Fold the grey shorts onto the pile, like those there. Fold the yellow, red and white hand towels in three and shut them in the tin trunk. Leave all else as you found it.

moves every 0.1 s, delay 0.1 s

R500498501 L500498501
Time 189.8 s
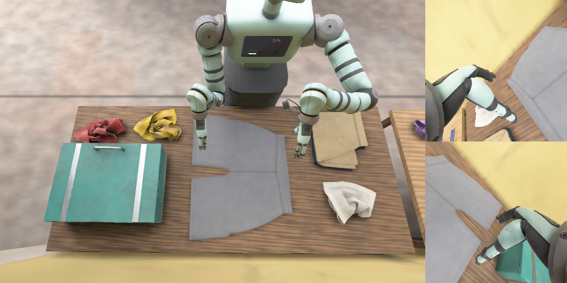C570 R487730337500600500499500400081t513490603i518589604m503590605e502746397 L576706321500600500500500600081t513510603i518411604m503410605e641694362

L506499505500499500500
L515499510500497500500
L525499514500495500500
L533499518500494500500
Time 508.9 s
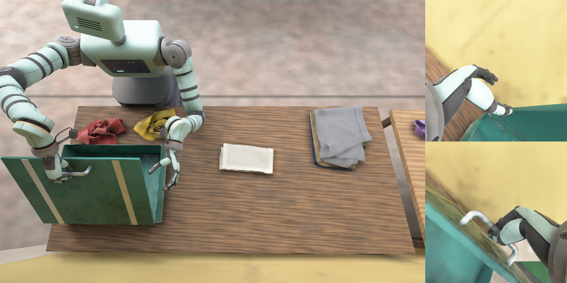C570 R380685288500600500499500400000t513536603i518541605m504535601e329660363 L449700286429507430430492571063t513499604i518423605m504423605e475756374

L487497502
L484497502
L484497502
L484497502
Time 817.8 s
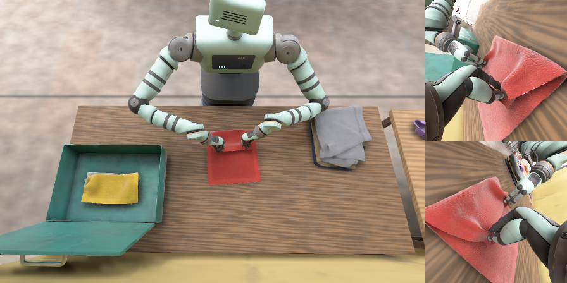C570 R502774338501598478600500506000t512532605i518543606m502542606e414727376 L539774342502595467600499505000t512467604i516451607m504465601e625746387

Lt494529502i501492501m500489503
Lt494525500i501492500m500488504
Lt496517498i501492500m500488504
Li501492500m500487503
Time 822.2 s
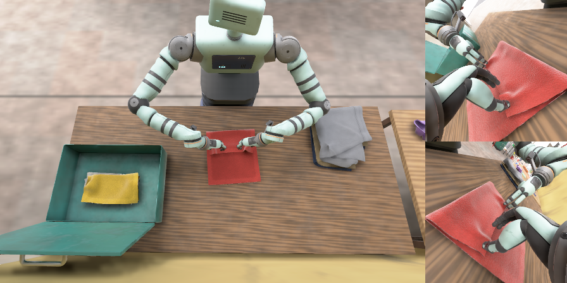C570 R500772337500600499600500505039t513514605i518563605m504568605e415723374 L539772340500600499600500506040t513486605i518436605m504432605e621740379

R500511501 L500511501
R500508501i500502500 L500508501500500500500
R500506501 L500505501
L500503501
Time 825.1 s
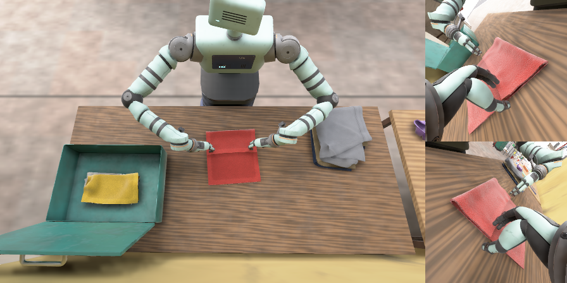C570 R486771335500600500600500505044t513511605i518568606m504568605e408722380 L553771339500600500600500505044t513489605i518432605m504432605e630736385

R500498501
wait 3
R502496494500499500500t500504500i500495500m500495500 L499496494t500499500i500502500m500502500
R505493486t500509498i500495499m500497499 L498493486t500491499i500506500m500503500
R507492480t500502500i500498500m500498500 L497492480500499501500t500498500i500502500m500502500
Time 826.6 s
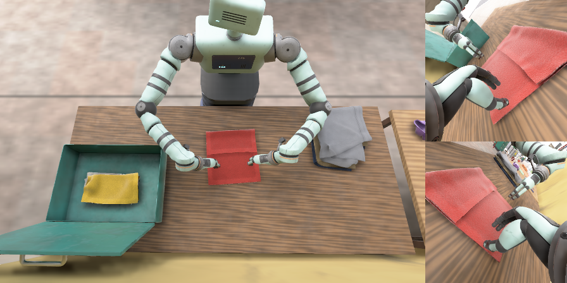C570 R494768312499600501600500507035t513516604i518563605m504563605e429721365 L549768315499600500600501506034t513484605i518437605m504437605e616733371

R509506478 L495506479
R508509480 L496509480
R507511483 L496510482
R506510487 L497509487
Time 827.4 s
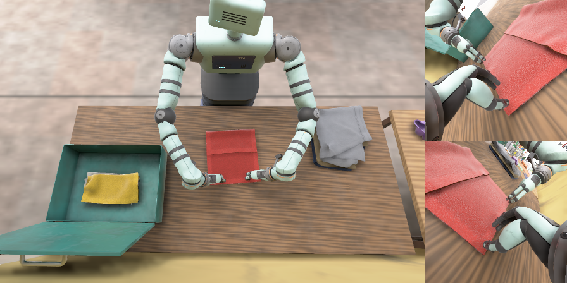C570 R499775298499600501600501507035t513516604i518563606m504563605e446723359 L546775302499600500600501506035t513484605i518437605m504437605e604733365

hold
R500501502 L499501501
R500504502 L499504501
R500504502499501499500 L499505501
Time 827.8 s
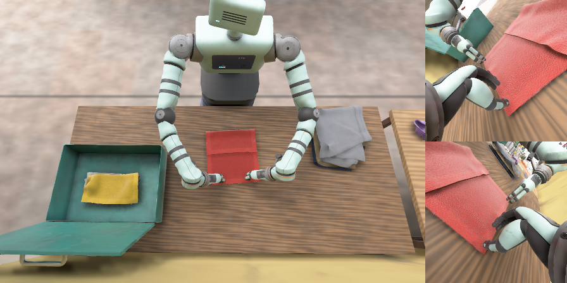C570 R499776298499600501600501507035t513516604i518563606m504563605e446723359 L546775302499600500600501506035t513484605i518437605m504437605e604734365

R500504502 L500504501500500499500
R499504502 L500504502
R499504503 L499504502
hold
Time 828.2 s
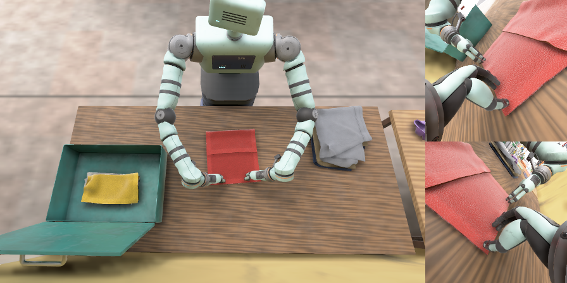C570 R499778298500600500600500506035t513516604i518563606m504563605e445725360 L546778302500600500600500506035t513484605i518437605m504437605e603734365

R500499502 L500499501
L500498501
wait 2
R500499502 L500499501
R500500502 L500500501
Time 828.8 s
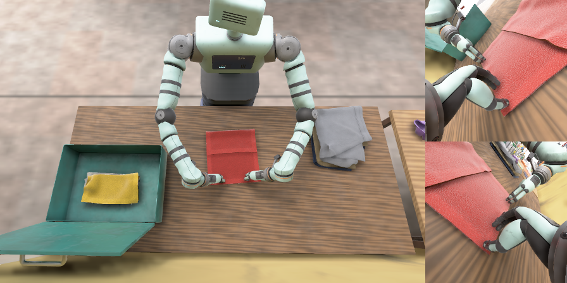C570 R499779299500600500600500506035t513516604i518563606m504563605e445725360 L546779302500600500600500506035t513484605i518437605m504437605e603735365

hold
R500500501
L500500502
Lt500501500
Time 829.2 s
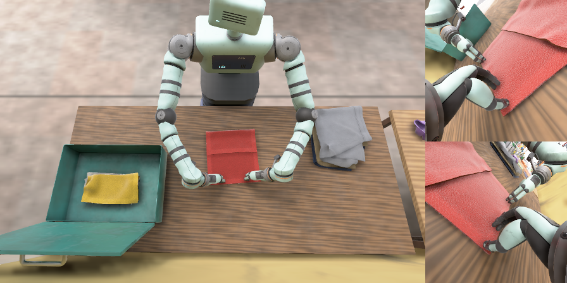C570 R499779298500600500600500506035t513515604i518563605m504563605e446726360 L546779302500600500600500506035t513484605i518437605m504437605e603735365

R500500502 L500500501
Lt500501500m499500500
L500500501
Rm500501501
Li500500501
Lm500499501
Rt500503500i500497500m500498500 Lt500497500i500502501m500502501
R500501501t500505500i500495500m500495500 L499500501t500495500i500506500m500505500
R501501501i500495500m500495500 Li500507500m500505500
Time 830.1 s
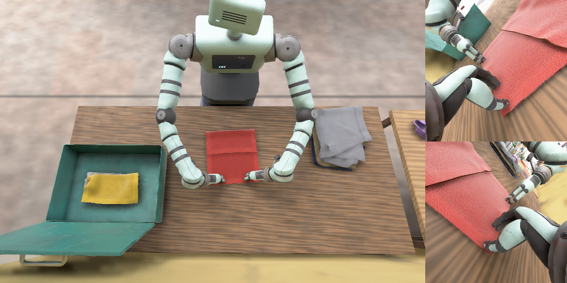C570 R499779299500600500600500506034t513516604i517562605m504562605e446726360 L546779302500600500600500506034t513484605i518438606m503438606e602735365

R501500502t500504500i500494500m500495500 L499500501t500495500i500508500m500506500
Rt500504500i500494500m500495500 L499501500t500495500i500508500m500506500
R500501501t500504500i500494500m500495500 L499501500t500495500i500509499m500506500
R500501501t500504500i500493499m500494499 L499500501t500495500i500510499m500506500
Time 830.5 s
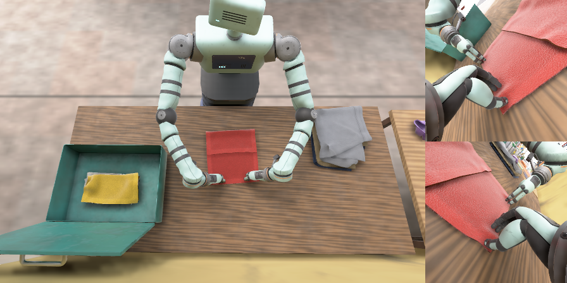C570 R500779299501600500600499506025t513520604i517558606m504558606e447726360 L545779302500600500600500506022t513479605i518444607m503443606e602735365

R500501501t500504500i500492499m500494499 L500501501t500495500i500510499m500507499
R500501501t500504500i500492499m500494499 L500501501t500495500i500508499m500507499
R500501501t500504500i500498499m500495500 L500501501t500495500i500508499m500507499
R500502501t500504500m500495500 L499501500t500495500i500503499m500506500
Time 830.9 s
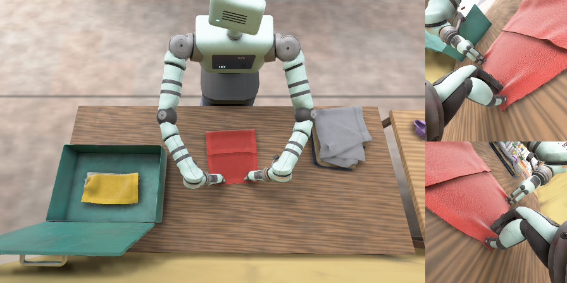C570 R501779299501600500600499506016t513524605i518554606m504552605e447726360 L544779302500600500600500506010t513474605i518451606m503450605e601735365

R500501502t500505500m500495500 L499501500t500494500m500505500
R500501502t500505500m500495500 L499501501t500494500m500505500
R501501501t500505500i500501500m500494500 L499501501t500494499m500506499
R501501501t500506500m500494500 L499501501t500497499m500506499
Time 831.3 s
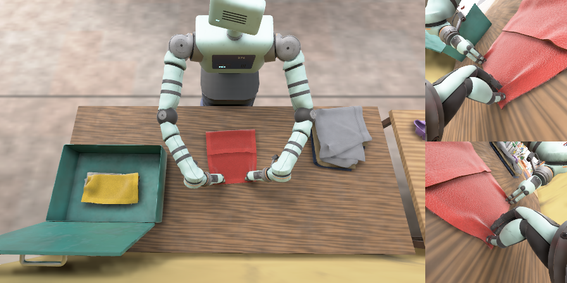C570 R501779299500600500600500506010t513528605i518553605m503548606e447726360 L543779302500600500600500506003t513469605i518452606m503455606e601735365

Rt500506500m500494500 Li500503499m501503499
Rt500507499m500499499 Lt501485495i499511496m501505497
Rt501510497i500497500m500495498 Lt503472487i498518491m501509494
Rt502523490i500488496m501490495 Lt505465480i498523487m501512492
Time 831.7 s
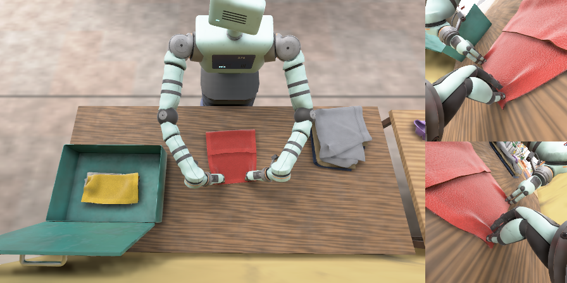C570 R501779299500600500600500506007t513531606i518554605m503546606e448726360 L543779302500600500600500506000t513468605i518454606m503457606e600735365

Rt504532483i499480492m501486493 Li497523488
Rt505533480i499481491m501485492 L501502501i497522488
Rt505532481i499484492
hold
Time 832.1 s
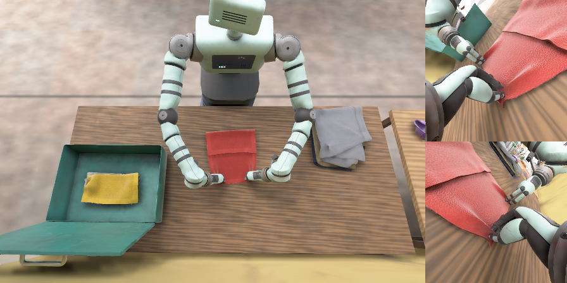C570 R502779299500600500600500506000t512535604i516548603m503546606e448726360 L543779302500600500600500506000t513466604i518454605m503457605e600735365

hold
hold
R499498502 L501499502
R498495503 L500495502
R498491503499501500500 L501492503499500499500
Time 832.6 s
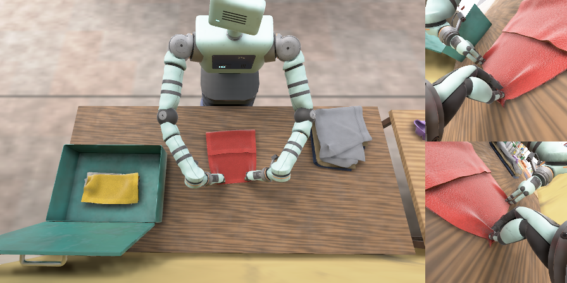C570 R502779299500600500600500506000t511535604i516548603m503546606e447726360 L543779302500600500600500506000t513466604i518454605m503457605e601735365

R498488504498501500500 L501489504
R499487505 L501487505498500500500m501512493
R499487505499500500500 L500487505
R499487504499501500500 L500488504499500500500
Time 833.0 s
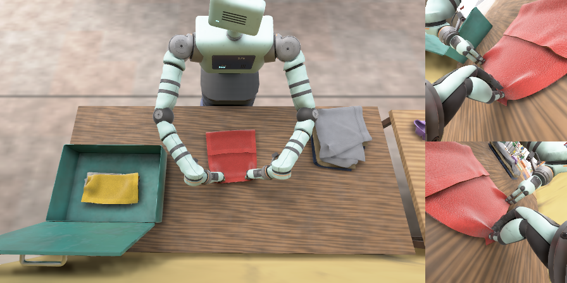C570 R502774300500600498600500506000t511535604i516548603m503546606e443724360 L543774303500600497600500506000t513466604i518454605m503457605e604734365

R498488503498501500500 L501488503499500500500
R498488503 L500489503499500500500
R499489504 L500490503499500499500
R499491503 L501491503499500499500
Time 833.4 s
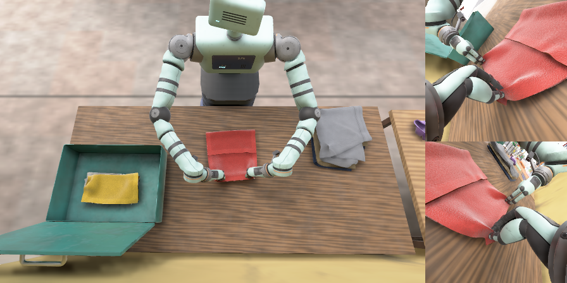C570 R502770301501600496600500505000t511535604i516548603m503546606e439722361 L543770304501600496600500506000t513466604i518454605m503457605e606732365

R499493502499500500500 L501493502499500500500
R499495502
L500498501
hold
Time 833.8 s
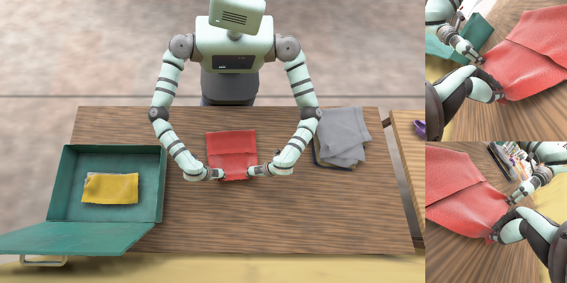C570 R502768301501600495600499505000t511535604i516548603m503546606e439722361 L543768304501600495600500505000t513466604i518454605m503457605e606732365

hold
R498494504499501501500 L500493504499500500500
R498489507497501501500 L500488508497500500500
R498485511496500500500 L500485512496500500500
R499483514496500500500 L500483514495500500500
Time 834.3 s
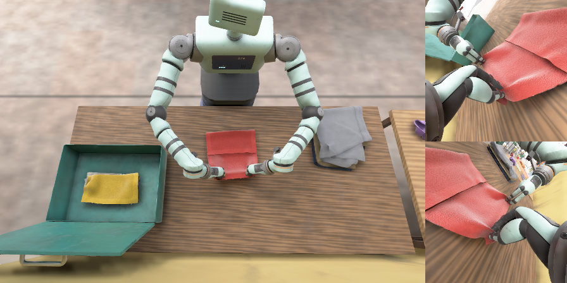C570 R501764304500600491600500505000t511535604i516548603m503546606e434721362 L543765307501600491600500505000t513466604i518454605m503457605e610731367

R499484515495500500500 L500483514495500500500
R498484515495500500500 L500484515496500500500
R498485515496500500500 L499485515496500500500
R498487515496501500500 L499487516495500499500
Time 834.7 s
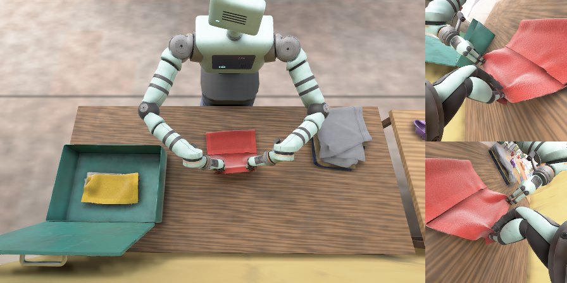C570 R501759309500599485600501505000t511535604i516548603m503546606e429719364 L543759312501599485600500505000t513466604i518454605m503457605e614730368

R498489516495501500500 L500489517495500499500
R499490518494500499500 L500490517495500500500
R499491519494500499500 L499491519494500500500
R498491520493500500500e485495508 L500492520493500500500
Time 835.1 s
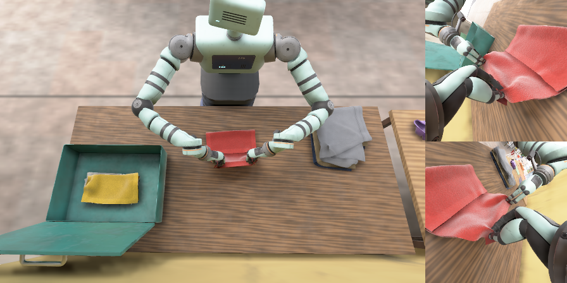C570 R501754317501597476600500505000t511535604i516548603m503546606e420717368 L542754320501597476600500505000t513466604i518454605m503457605e620729372

R498492521492500500500e485494509 L499492521492500500500
R498493522492500500500 L499493521492500499500
R498494522493500499500 L499494521493500499500
R499496521493500499500 L499497521493500500500
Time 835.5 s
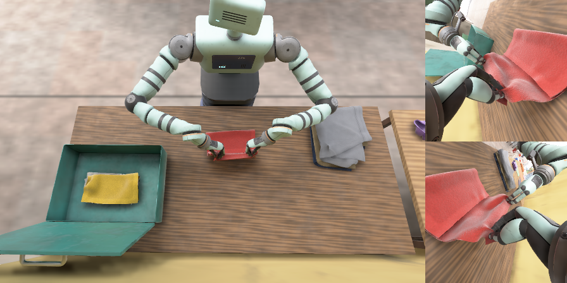C570 R501752325501594465600500505000t511536604i516548603m503546606e414715373 L542752328502593464600500505000t513466604i518454605m503457605e625730376

R499498519493500500500 L499499519493500500500
R499501518494500500500 L500502518494500499500
R499505518494500500500 L500505517495500499500
R498509517494500500500 L499509517495500500500
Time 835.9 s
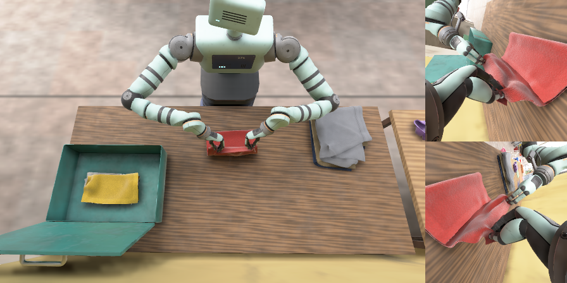C570 R501753333502589455600501505000t511536604i516548603m503546606e410717377 L542753335503589455600500505000t513466604i518454605m503457605e628732381

R498512516495500500500 L499512516495500500500
R499514516495500499500 L500514516495500499500
R499514516495500499500i501484493 L500514515494500499500
R499514516495500500500 L499514515494500500500
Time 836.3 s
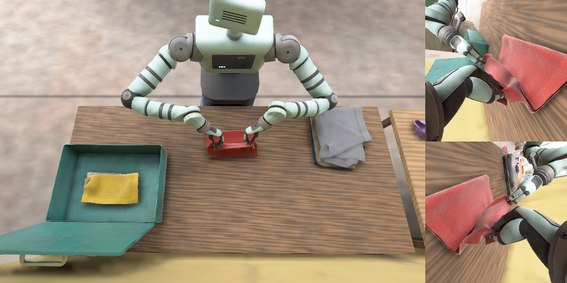C570 R500759339502586448600500505000t511536604i516548603m503546606e407723381 L541759342503585448600500505000t513466604i518454605m503457605e630739387

R499513516495500500500 L500513515496500500500
R500513515496500500500 L500513515497500500500
R500513514496500500500 L499513515496499500500
R499513514496500500500 L500513514496499499500
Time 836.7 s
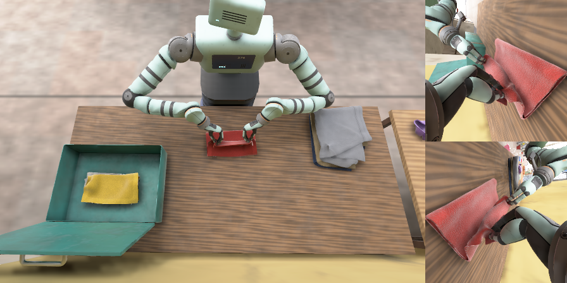C570 R500765345503582443600500505000t511535604i515548603m503546606e406728385 L541765347503582443600500505000t513466604i518454605m503457605e630744392

R499512514497501500500 L500512513497500499500e498516515
R499511512497501500500 L499511512497500500500
R499509509498500500500 L500509509498500500500
R500506507 L500506507498500500500
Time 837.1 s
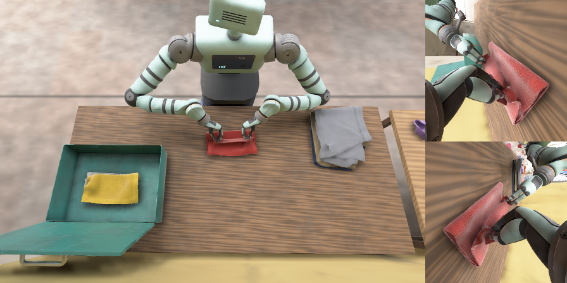C570 R500771350502579439600501505000t511535604i515548603m503546606e405736391 L541771352503579439600500505000t513466604i518454605m503457605e630752400

R500503504499500500500
L500500502
hold
hold
R500496498499500500500 L501496498
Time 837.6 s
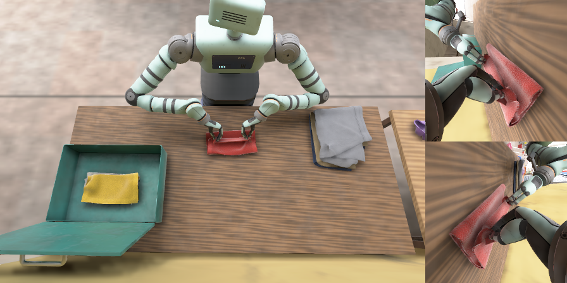C570 R500772351503579439600501505000t511535604i515548603m503546606e405737392 L541772353503579438600500505000t513466604i518454605m503457605e630753402

R500494496498500500500 L501494495498500499500
R500495495497500499500 L501495494
R500496494497500499500 L501496494498500500500
R500498494497500500500 L501497495497500500500
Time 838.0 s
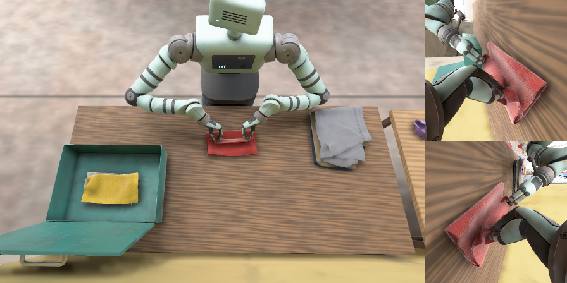C570 R500770349503577437600500505000t511535604i515548603m503546606e405737391 L541770351504578437600499505000t513466604i518454605m503457605e630752400

R500499494497500500500 L501499494496500500500
R500501494497500500500 L501501494496500500500
R500502494497500500500 L501502495497500500500
R500501497498500500500 L501501497
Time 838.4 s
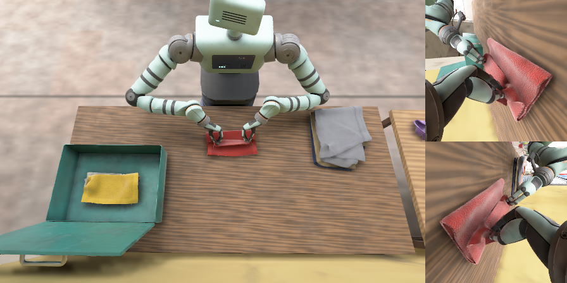C570 R500771345503574433600500505000t511535604i515548603m503546606e405738391 L541771348503574433600500505000t513466604i518454605m503457605e630752401

Rm502484492
hold
L500499501
hold
hold
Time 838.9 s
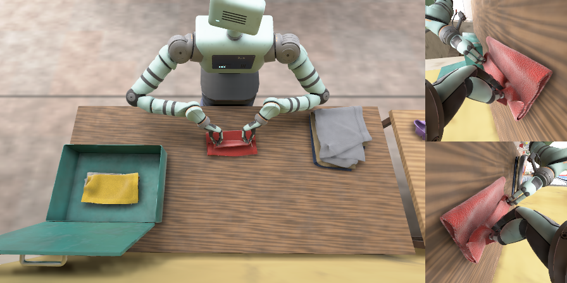C570 R500771345504573432600500506000t511535604i515548603m501546607e406738392 L541771347503574432600500505000t513466604i518454605m503457605e630752401

R500499503 L500499504
R500500505 L500500506
R500501506501501500500 L500501507501499500500
R499501506502501499500 L500501508
R499501505 L500501508501500500500
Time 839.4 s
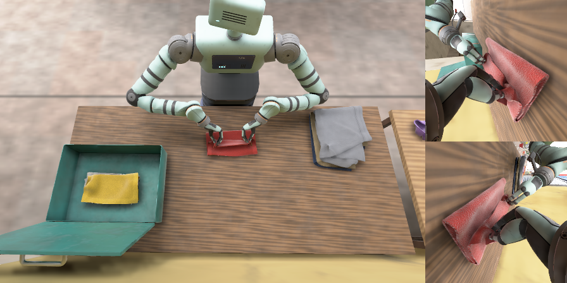C570 R500772347503574433600500505000t511535604i515548603m501546607e405739393 L541772349504574433600500506000t513466604i518454605m503457605e630753402

R499501505501500500500 L500501507501500500500
hold
hold
hold
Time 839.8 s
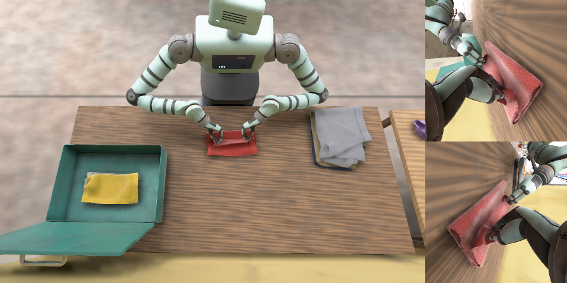C570 R500773348504575434600500505000t511535604i515548603m501546607e405739393 L541772351504575434600500506000t512466604i518454605m503457605e630754403

Lt499498498i500495500m501491500
Lt495521501i500492500
Lt493529501i500492500m501490500
Lt494530501i500491500m501488502
Lt496522499i500492500m500487502
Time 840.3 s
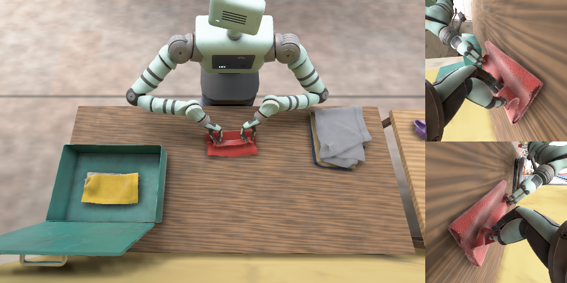C570 R500773348504575434600500505000t511535604i515548603m501545606e405739393 L541772351504575434600500506026t508485606i518447605m504448605e630754403

Lt498514498m500487501
Lm500487500
Lm500487499
Lm500487499
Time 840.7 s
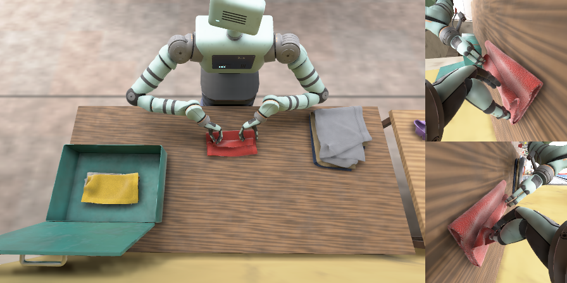C570 R500773348504575434600500505000t511535604i515548603m501545606e405739393 L541772351504575434600500506054t505502604i518440605m504431607e630754403

Lm500488498
hold
hold
Rt503516493i503501501m502498497 Lm500498500
